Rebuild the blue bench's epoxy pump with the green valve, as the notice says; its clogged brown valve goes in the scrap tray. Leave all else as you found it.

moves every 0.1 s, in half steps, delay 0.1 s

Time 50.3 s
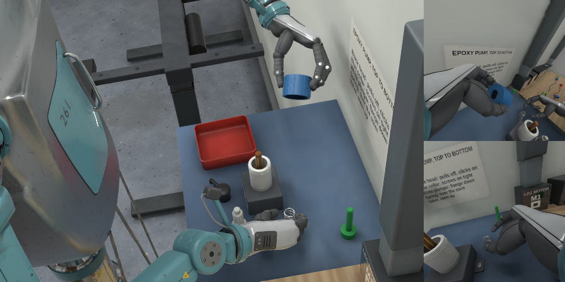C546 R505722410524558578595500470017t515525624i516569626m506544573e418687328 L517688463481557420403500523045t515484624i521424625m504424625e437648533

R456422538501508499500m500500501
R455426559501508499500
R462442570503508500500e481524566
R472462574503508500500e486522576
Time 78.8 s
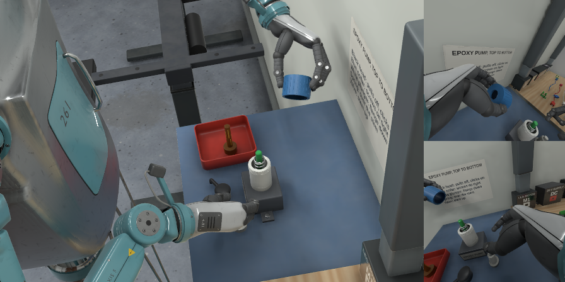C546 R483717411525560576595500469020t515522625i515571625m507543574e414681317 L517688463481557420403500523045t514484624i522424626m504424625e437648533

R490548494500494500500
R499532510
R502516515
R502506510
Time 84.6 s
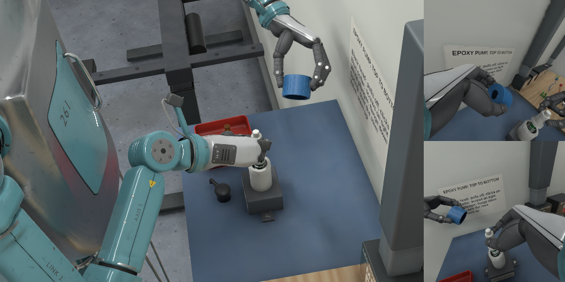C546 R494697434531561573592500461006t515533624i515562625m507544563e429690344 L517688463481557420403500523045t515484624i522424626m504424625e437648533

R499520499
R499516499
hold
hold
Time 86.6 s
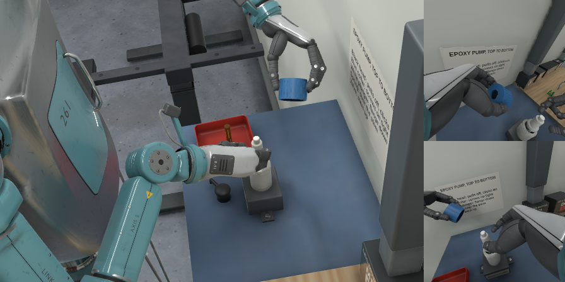C546 R493697428529560574593501463016t516525625i515568625m506543573e429687334 L514686459488567427401495512045t515484624i522424626m504424625e439633538

R506492439503482500500 L479488476522482506500
R514496433503482500500 L480488474522482506500e507494495
R523506429504480498500 L480488471524478506500e513506488
R528514429504480498500 L478488467527476505500e524502479
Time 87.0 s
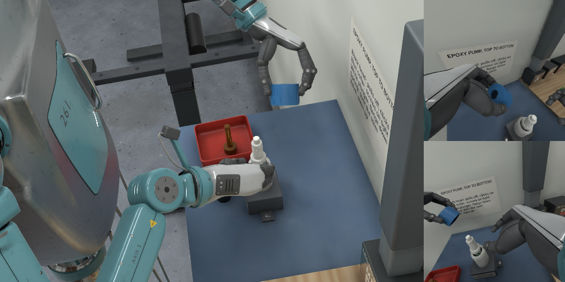C546 R494695415520559578597501475016t516525625i515568625m506544574e430677316 L509684454494578437400491498045t515484624i522424626m504424625e441628537

R528514442503484500500 L476484463530474505500
R519510461501488499500 L475486462530474505500
R510506480 L474490463530474505500t501478496i498514497
L472492465532474507500
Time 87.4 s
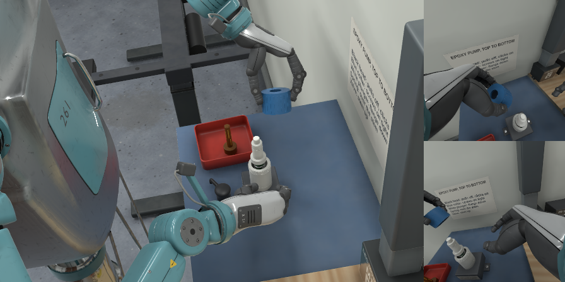C546 R499698405512557581599500486016t516525625i515568625m506544574e431668307 L505682447501589454403490478045t515484624i522424626m504424625e450627528

L472494465532474507500
L472498462532474507500
L472504462532474507500e552478405
L475510465532476507500e546476394
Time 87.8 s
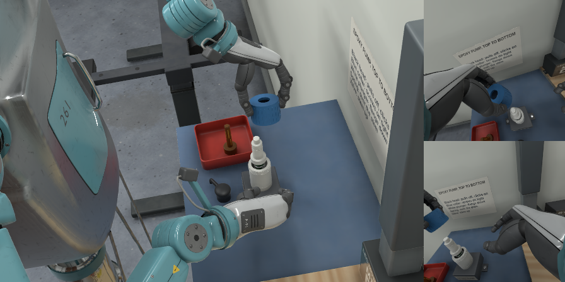C546 R499698404512557581599500486016t516525625i515568625m506544574e431668307 L499681440504597475410492458045t515484624i521424625m504424625e462624510

L480520471532476507500e535490400
L486532477530476508500e525506405
L492548488522482506500
L497560495
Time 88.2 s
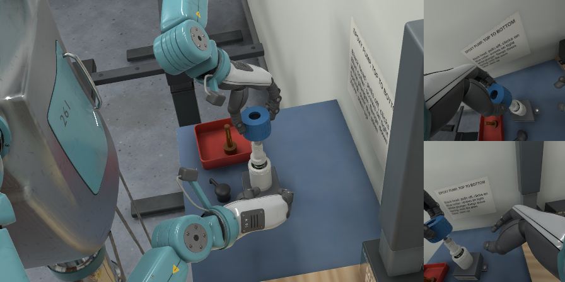C546 R499698404512557581599500486016t516525625i515568625m506544574e431668307 L496687435501600497418499442045t515484624i521424625m504424625e468624492

L500558500503498500500
L500546500
L500528500
hold
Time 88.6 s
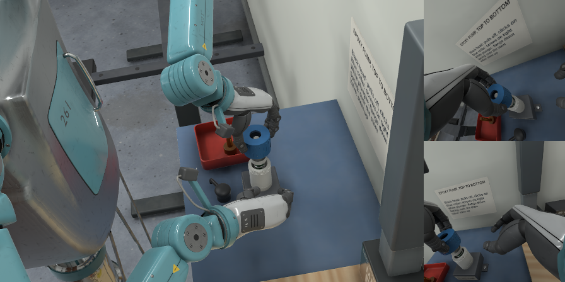C546 R499698405512557581599500486016t516525625i515568625m506544574e431668307 L495697435501600499420500440045t515484624i521424625m504424625e467630490

hold
hold
Lt500478495
hold
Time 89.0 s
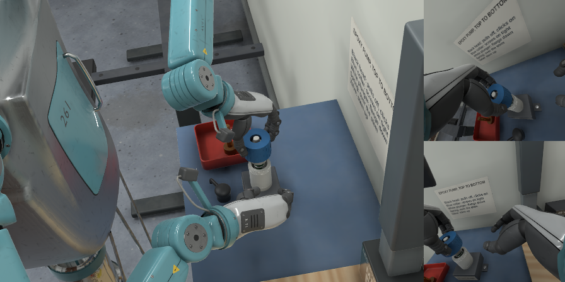C546 R499698405512557581599500486016t516525625i515568625m506544574e431668307 L495698435501600499420500440045t515484624i521424625m504424625e467630490

hold
L501504501
L500508503
L500510503
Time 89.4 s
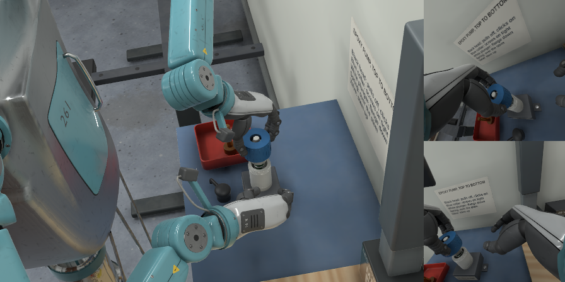C546 R499698404512557581599500486016t516525625i515568625m506544574e431668307 L496698435501600499420500440045t514484624i521424625m504424625e467631490

L500510500
L501512499
L501516499
L500518500
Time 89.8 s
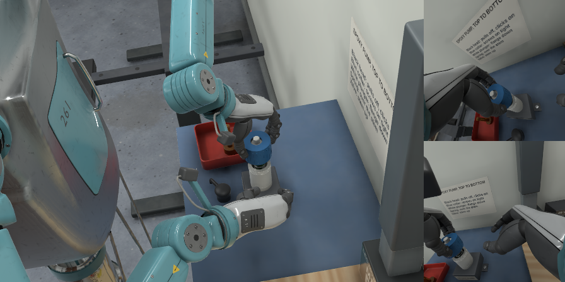C546 R499698405512557581599500486016t516525625i515568625m506544574e431668307 L496701435501600499420500440045t514484624i521424625m504424625e467632490

L500520500
L501522499
L500524500
L500520500e498506496
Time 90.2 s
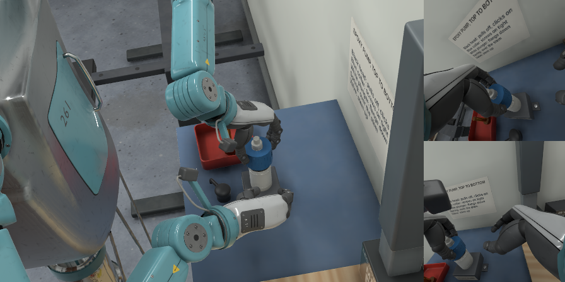C546 R499698405512557581599500486016t516525625i515568625m506544574e431668307 L496705435501600499420500440045t514484624i521424625m504424625e467635489

L500514500e500500497
L500508500
hold
hold
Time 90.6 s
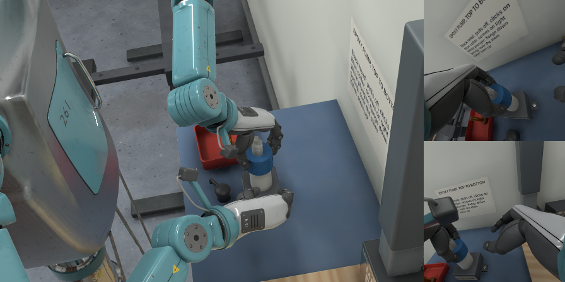C546 R499698404512557581599500486016t516525625i515568625m506544574e431668307 L496708435501600499420500440045t514484624i521424625m504424625e467635489

L499502501500522500500t502478496i500513497
L499504499500548500500
L500504500500578500500e496466555
L499504501499600501500
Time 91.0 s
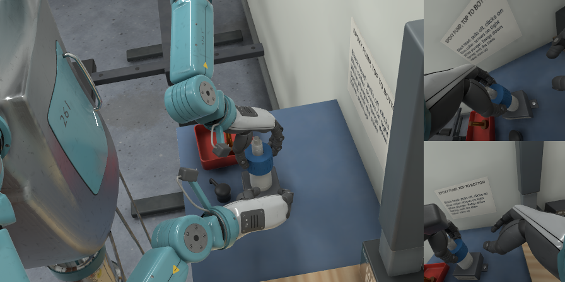C546 R499698405512557581599500486016t516525625i515568625m506544574e431668307 L496708435501600499409500459045t514484624i521424625m504424625e466632495

L499504501500612500500t503479496i499512498m501507498e485454577
L499504501500614500500
L499504501500614500500e486446549
L497504500500614500500
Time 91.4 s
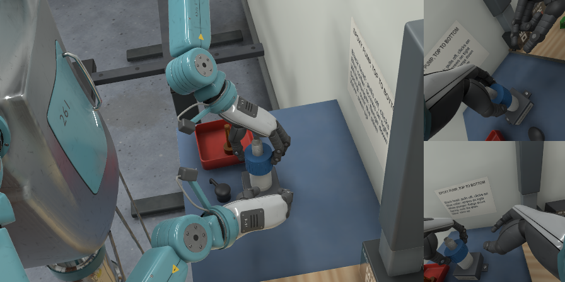C546 R499698405512557581599500486016t516525625i515568625m506544574e431668307 L495708435500600499406500535045t515484624i521424625m504424625e463621508

L497504500499608501500
L499504499499602501500
L501500499499576499500
L503500500499546499500e509472454
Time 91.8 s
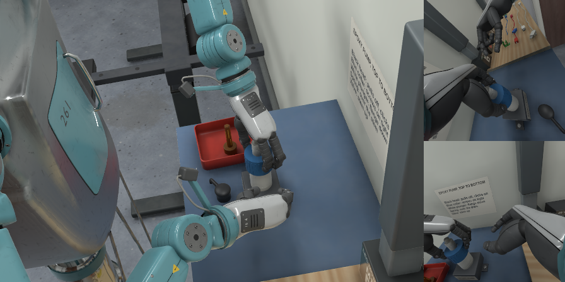C546 R499698405512557581599500486016t516525625i515568625m506544574e431668307 L495708435499600499454500589045t515484624i521424625m505424625e465605498

L500502500500526500500
L500502503501522501500e502504494
L500502500501520501500
L500502500500518500500t500479496m500506499
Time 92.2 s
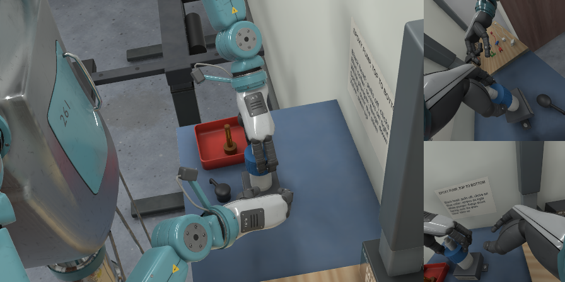C546 R499698404512557581599500486016t516525625i515568625m506544574e431668307 L495708435499600500473500596045t516484624i521424625m505424625e466605496

L500502500500518500500
L500502500500520500500
L501502501500520500500e503514500
L501502501500520500500
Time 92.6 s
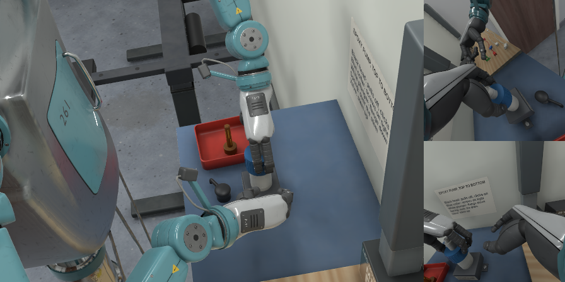C546 R499698405512557581599500486016t516525625i515568625m506544574e431668307 L495708435499600500486500599045t515484624i521424625m504424625e466606495

L501502501500518500500
L500502500500522500500
L501502499499552499500e506538500
Re501500499 L501502499499588499500e507572495
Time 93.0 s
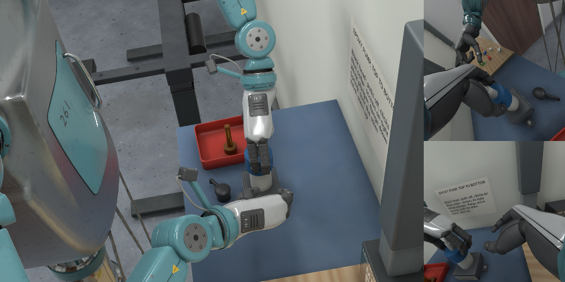C546 R499698404512557581599500486016t516525625i515568625m506544574e431668307 L495708435499600500503500600045t515484624i521424625m504424625e467610495

L500502500500608500500e510590474
L503502500500612500500e506596451
L503502500500602500500e503586433
L501504501500588500500t499479497i500512498
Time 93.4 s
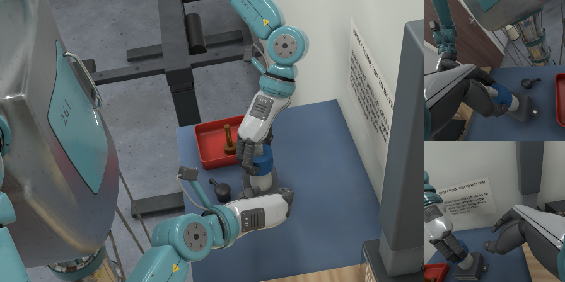C546 R499698404512557581599500486016t516525625i515568625m506544574e431668307 L495708435499600501570500572045t516484624i521424625m504424625e468627487

L501502501500556500500
L501502499500524500500
hold
hold
